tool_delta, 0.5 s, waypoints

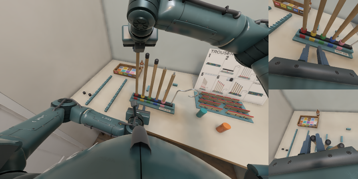R 16 155 401, -1 67 74, 100 0 2, 17. L 39 443 294, 22 45 86, 97 -2 -23, 25. Base. Head 3 46. Camera 1289, 0 72 70, 100 0 0

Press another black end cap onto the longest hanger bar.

R501499497500501500483 L500500500 B500500500 E501500
